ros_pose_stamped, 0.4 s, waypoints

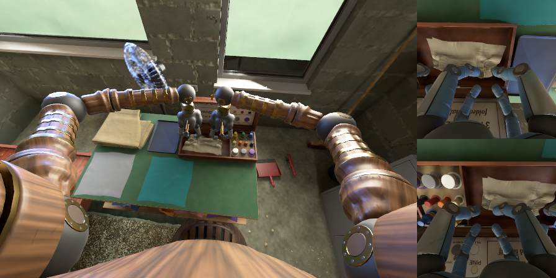R 628 -30 943, 0 0 -100, 71 71 0, 46, tips 0 -33 179, 33 0 179, 0 33 179, -33 0 179. L 628 136 943, 0 0 -100, -71 70 0, 46, tips 0 33 179, 33 0 179, 0 -33 178, -32 0 179. Camera 105 3 1708, 53 4 -85, 7 -100 0
right_pose: {position: {x: 0.6284, y: -0.0302, z: 0.9427}, orientation: {x: 0.384, y: 0.923, z: -0.002, w: 0.001}}
right_gripper: {position: 0.0459}
right_thumb: {thumb_x: 0.0000, thumb_y: -0.0328, thumb_z: 0.1785}
right_index: {index_x: 0.0331, index_y: -0.0001, index_z: 0.1789}
right_middle: {middle_x: -0.0004, middle_y: 0.0327, middle_z: 0.1785}
right_ring: {ring_x: -0.0326, ring_y: 0.0000, ring_z: 0.1786}
left_pose: {position: {x: 0.6281, y: 0.1356, z: 0.9434}, orientation: {x: -0.385, y: 0.923, z: -0.001, w: 0.001}}
left_gripper: {position: 0.0464}
left_thumb: {thumb_x: 0.0000, thumb_y: 0.0328, thumb_z: 0.1786}
left_index: {index_x: 0.0332, index_y: -0.0003, index_z: 0.1791}
left_middle: {middle_x: -0.0002, middle_y: -0.0332, middle_z: 0.1784}
left_ring: {ring_x: -0.0322, ring_y: 0.0002, ring_z: 0.1786}

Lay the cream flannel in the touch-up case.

right_pose: {position: {x: 0.6252, y: -0.0294, z: 0.9420}, orientation: {x: 0.384, y: 0.923, z: 0.004, w: -0.003}}
right_gripper: {position: 0.0460}
right_thumb: {thumb_x: 0.0000, thumb_y: -0.0329, thumb_z: 0.1786}
right_index: {index_x: 0.0335, index_y: -0.0001, index_z: 0.1786}
right_middle: {middle_x: -0.0005, middle_y: 0.0326, middle_z: 0.1785}
right_ring: {ring_x: -0.0333, ring_y: 0.0000, ring_z: 0.1786}
left_pose: {position: {x: 0.6262, y: 0.1355, z: 0.9419}, orientation: {x: -0.385, y: 0.923, z: -0.004, w: -0.002}}
left_gripper: {position: 0.0466}
left_thumb: {thumb_x: 0.0000, thumb_y: 0.0331, thumb_z: 0.1786}
left_index: {index_x: 0.0329, index_y: -0.0003, index_z: 0.1789}
left_middle: {middle_x: -0.0002, middle_y: -0.0331, middle_z: 0.1785}
left_ring: {ring_x: -0.0324, ring_y: -0.0005, ring_z: 0.1786}
